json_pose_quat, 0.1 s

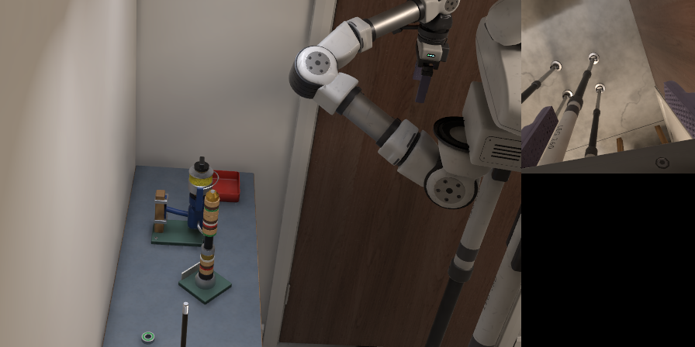R 305 -329 412, 0 0 -100, 2 -100 0, 110. Camera 544 1287 1189, 6 -82 -56, -98 -14 10
{"arm": {"position": [0.305, -0.329, 0.412], "rotation": [0.000, 1.000, 0.010, 0.000], "gripper": 0.110}}

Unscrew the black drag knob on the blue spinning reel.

{"arm": {"position": [0.358, -0.302, 0.398], "rotation": [0.001, 1.000, 0.023, 0.000]}}
